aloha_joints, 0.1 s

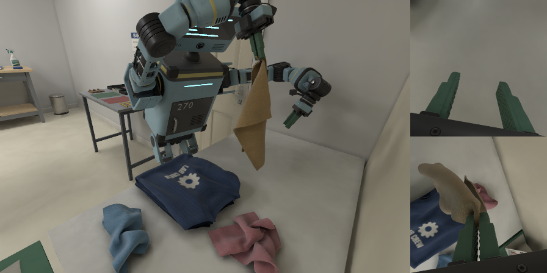R joints 149 11 -79 71 -84 105 -29, 522 -37 1332, 42 2 -91, 91 1 42, 5. L joints 130 50 -111 82 -50 90 -113, 499 286 1025, -31 -36 -88, -63 77 -9, 48. Torso joints 438. Base. Camera 939 -571 1353, -71 56 -43, 61 79 4
[2.276, 0.867, -1.935, 1.435, -0.874, 1.571, -1.977, 0.44, 2.600, 0.189, -1.377, 1.233, -1.459, 1.830, -0.499, 0.04, 0.438, 0.000, 0.000, 0.000]

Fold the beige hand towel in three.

[2.259, 0.849, -1.941, 1.373, -0.781, 1.593, -1.898, 0.45, 2.596, 0.190, -1.379, 1.235, -1.460, 1.828, -0.496, 0.00, 0.438, 0.000, 0.000, 0.000]
